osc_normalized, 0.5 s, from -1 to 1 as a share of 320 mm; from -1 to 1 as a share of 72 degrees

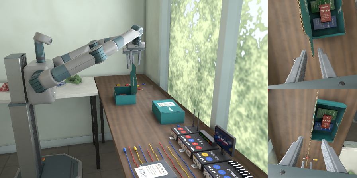R 744 -73 324, 1 34 -94, -100 5 1, 50. L 755 151 241, -2 -17 -99, -100 5 1, 30. Base. Camera 388 -1771 655, 19 94 -30, 98 -20 -1

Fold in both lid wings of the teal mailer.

[-0.001, 0.001, 0.002, 0.000, 0.000, 0.000, 0.36, 0.000, 0.000, 0.000, 0.000, 0.000, 0.000, 0.53, 0.000, 0.000, 0.000]
